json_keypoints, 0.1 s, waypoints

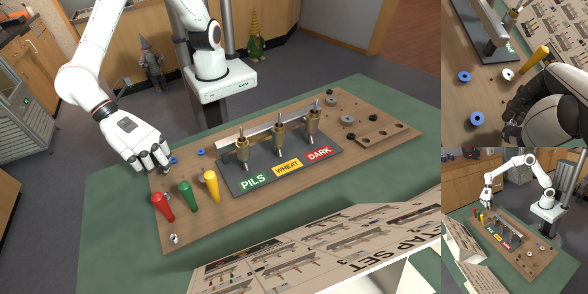R 542 -344 60, 0 0 -100, 81 58 0, 7, tips 22 51 177, 34 77 177, 9 83 178, -14 58 86, -31 57 78. Base. Camera 1019 -262 518, -69 16 -70, 36 92 -14
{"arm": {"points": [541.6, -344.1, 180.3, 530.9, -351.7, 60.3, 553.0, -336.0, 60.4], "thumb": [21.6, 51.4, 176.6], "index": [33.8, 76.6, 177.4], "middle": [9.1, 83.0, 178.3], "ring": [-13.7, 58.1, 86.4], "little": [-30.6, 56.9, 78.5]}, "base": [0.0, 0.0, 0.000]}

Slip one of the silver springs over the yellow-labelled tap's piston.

{"arm": {"points": [554.5, -315.2, 211.8, 546.7, -320.6, 91.7, 563.0, -309.0, 91.8], "thumb": [21.3, 56.3, 175.1], "index": [33.4, 76.7, 177.5], "middle": [9.0, 80.5, 177.3], "ring": [-13.8, 58.3, 86.0], "little": [-29.2, 56.1, 79.4]}, "base": [0.0, 0.8, 0.000]}
